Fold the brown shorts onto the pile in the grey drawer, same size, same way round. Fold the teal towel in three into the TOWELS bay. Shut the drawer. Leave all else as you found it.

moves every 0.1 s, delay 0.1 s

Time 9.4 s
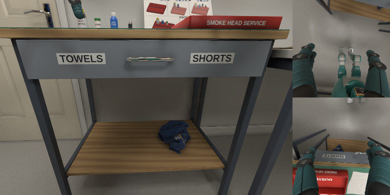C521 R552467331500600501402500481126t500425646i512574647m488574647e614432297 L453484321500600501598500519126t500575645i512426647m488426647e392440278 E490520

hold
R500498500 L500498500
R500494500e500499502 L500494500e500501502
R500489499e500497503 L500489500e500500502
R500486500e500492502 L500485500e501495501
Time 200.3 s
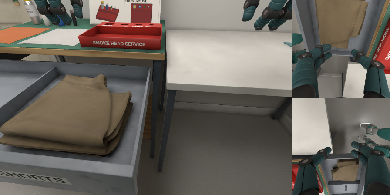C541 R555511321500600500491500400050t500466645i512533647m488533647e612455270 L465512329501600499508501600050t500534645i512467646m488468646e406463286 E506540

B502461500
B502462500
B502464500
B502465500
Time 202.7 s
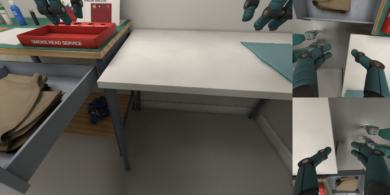C541 R555511321500600500491500400050t500466645i512533647m488533647e610455270 L465512329501600499508501600050t500534645i512467646m488468646e404463286 E506540

B508485500
B509483500
B510481500
B511478500
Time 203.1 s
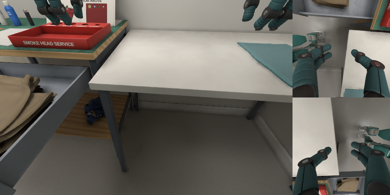C541 R555511321500600500491500400050t500466645i512533647m488533647e611455271 L465512329501600499508501600050t500534645i512467646m488468646e405463286 E506540

B512476501
B514474501
B515472500
B516470500
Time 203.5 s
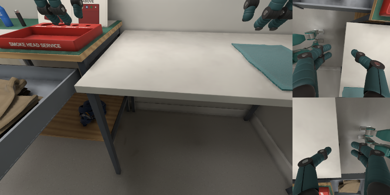C541 R555511321500600500491500400050t500466645i512533647m488533647e612455271 L465512329501600499508500600050t500534645i512467646m488468646e406463287 E506540

B517468500
B517467500
B518465500
B519464500
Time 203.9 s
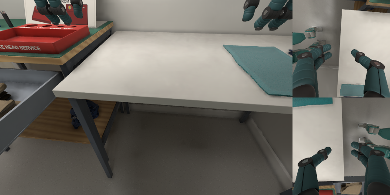C541 R555511321500600500491500400050t500466645i512533647m488533647e612455271 L465512329501600499508501600050t500534645i512467646m488468646e406463287 E506540

B519463501
B520462501
B520462500
B520462500
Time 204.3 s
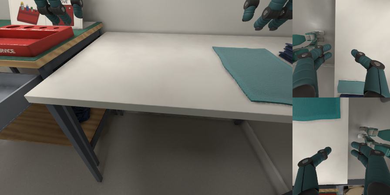C541 R555511321500600500491500400050t500466645i512533647m488533647e612455271 L465512329501600499508501600050t500534645i512467646m488468646e406463287 E506540

B521460500
B521460500
B520461500
B520462501
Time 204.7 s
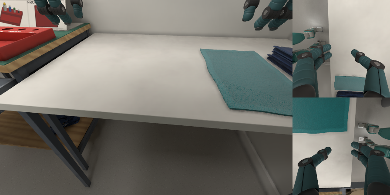C541 R555511321500600500491500400050t500466645i512533647m488533647e612455271 L465512329501600499508501600050t500534645i512467646m488468646e406463287 E506540

B520462501
B520461500
B520462500
B519463500
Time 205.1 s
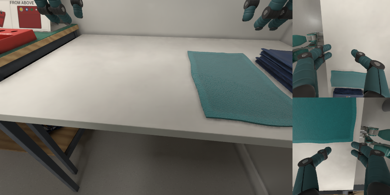C541 R555511321500600500491500400050t500466645i512533647m488533647e610455270 L465512329501600499508500600050t500534645i512467646m488468646e404463286 E506540

B519465500
B518467500
B517468501
B516469501
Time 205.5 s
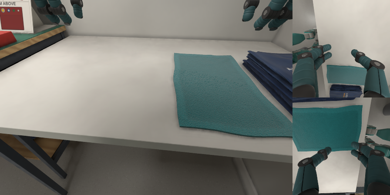C541 R555511321500600500491500400050t500466645i512533647m488533647e612455271 L465512329501600499508501600050t500534645i512467646m488468646e406463286 E506540

B515471500
B514473500
B513476500
B512477500
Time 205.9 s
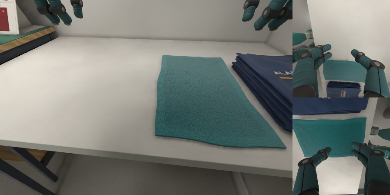C541 R555512321500600500491500400050t500466645i512533647m488533647e610455270 L465512329500600499508501600050t500534645i512467646m488468646e404463286 E506540

B510480500
B509482500
B508485500
B507487500
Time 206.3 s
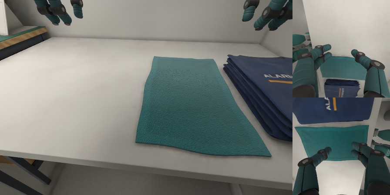C541 R555511321500600500491500400050t500466645i512533647m488533647e611455270 L465512329501600499508501600050t500534645i512467646m488468646e404463286 E506540

B506490500
B504492500
B502495500
hold
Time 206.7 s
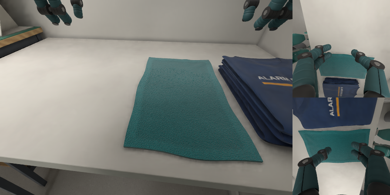C541 R555512321500600500491500400050t500466645i512533647m488533647e610455270 L465512329501600499508501600050t500534645i512467646m488468646e404463286 E506540

hold
hold
hold
hold
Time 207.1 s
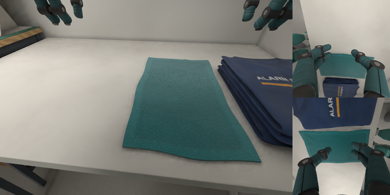C541 R555511321500600500491500400050t500466645i512533647m488533647e610455270 L465512329501600499508501600050t500534645i512467646m488468646e404463286 E506540

R499504495 L506504494
R497508489 L512509488
R496514483 L519515481
R495517479 L524519476
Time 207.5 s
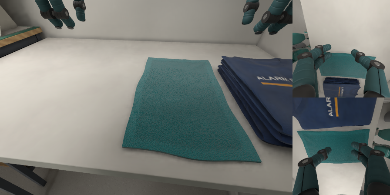C541 R555514318500600500491500400050t500466645i512533647m488533647e612456269 L469514325501600500508500600050t500534645i512467646m488468646e405465287 E506540

R495519477 L526521474
R495518477 L526520474
R494518477 L525520474
R494518477 L526521474500500500500
